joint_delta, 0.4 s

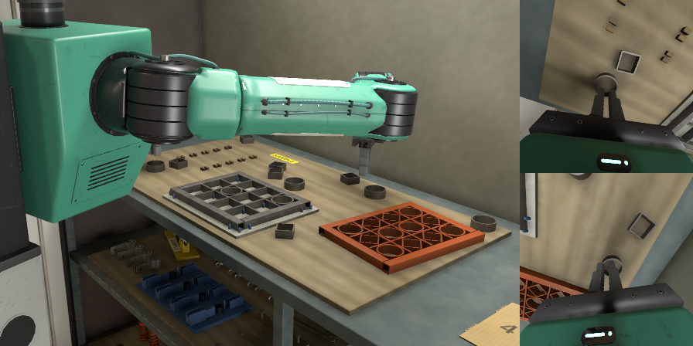R joints 83 38 -88 70 -94 86 -71, 722 -302 939, -1 0 -100, 97 22 -1, 9. L joints 89 51 -100 107 -95 79 55, 561 256 928, 0 0 -100, -2 -100 0, 9. Torso joints 660. Base. Camera -596 -895 1422, 78 54 -33, 57 -82 1

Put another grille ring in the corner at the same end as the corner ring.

R492499501449499486442501 L500500500501499500502501 B500500500
